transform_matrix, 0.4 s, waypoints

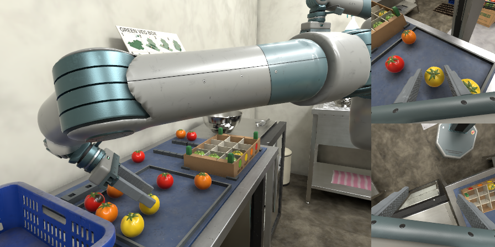R 491 -254 380, 0 0 -100, 0 100 0, 128. L 378 550 61, -18 -69 -70, -97 25 0, 58. Base. Camera -190 709 405, 87 -43 -24, -45 -89 -5
right matrix: -1.000 0.001 -0.003 0.491 0.001 1.000 -0.001 -0.254 0.003 -0.001 -1.000 0.380; gripper: 0.128
left matrix: -0.176 -0.968 -0.177 0.378 -0.678 0.250 -0.691 0.550 0.714 -0.001 -0.700 0.061; gripper: 0.058
base: 0.000 0.000 0.000

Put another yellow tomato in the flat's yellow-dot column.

right matrix: -1.000 0.001 -0.002 0.490 0.001 1.000 -0.001 -0.254 0.002 -0.001 -1.000 0.381
left matrix: -0.180 -0.968 -0.172 0.378 -0.682 0.249 -0.688 0.549 0.709 -0.006 -0.705 0.059; gripper: 0.054
